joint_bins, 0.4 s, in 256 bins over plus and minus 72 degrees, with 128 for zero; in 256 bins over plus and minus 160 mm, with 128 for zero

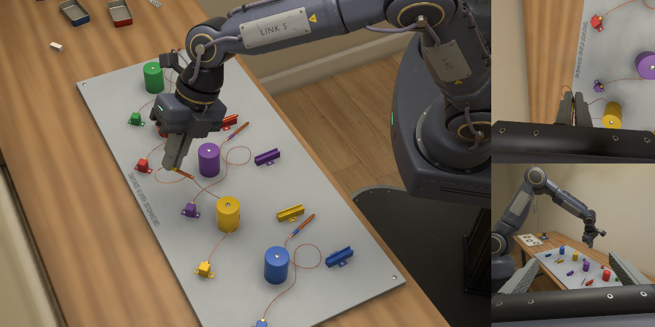R joints 13 5 -5 113 63 90 47, 368 -131 324, 8 99 -7, 98 -6 19, 110. L joints 5 27 -3 88 -46 51 -33, 550 389 128, 26 33 -91, -69 -60 -42, 5. Torso joints 453. Camera 292 1122 993, 12 -65 -75, -98 -19 1

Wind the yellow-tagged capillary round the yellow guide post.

128 128 128 128 128 128 128 255 138 132 127 130 113 107 96 0 128
